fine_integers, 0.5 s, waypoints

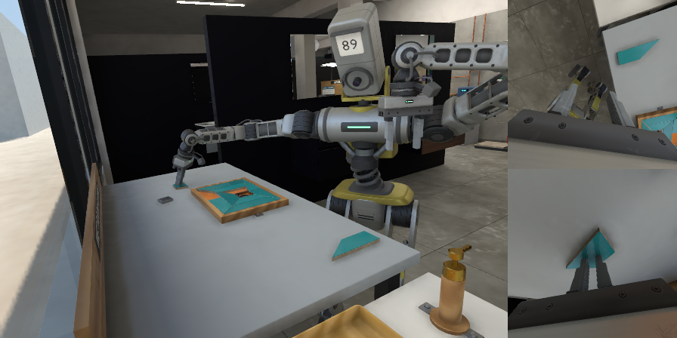R 271 -738 25, 15 -35 -92, 92 40 0, 14. L 299 160 225, 0 0 -100, 52 -85 0, 55. Base. Camera 1110 275 386, -79 -56 -25, -56 82 -8
27062,-73760,2490,15327,23412,-3057,1373,29931,16049,22541,30246,8480,-45,5515,0,0,0

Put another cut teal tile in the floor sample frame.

26757,-73230,3925,15715,23321,-2955,5856,29950,16064,22544,30246,8478,-39,5515,0,-3,-3
